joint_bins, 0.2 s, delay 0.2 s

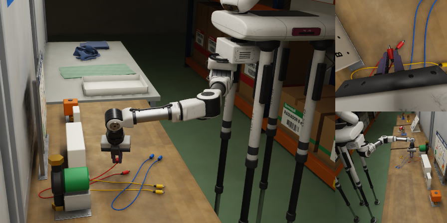R joints -66 90 97 72 -113 -87 99, 759 236 78, -9 -35 -93, -97 23 1, 14. Torso joints 665. Base. Camera 947 1643 848, -25 -90 -37, -97 25 4

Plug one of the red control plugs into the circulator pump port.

123 127 126 129 130 136 104 0 128 128 128 128
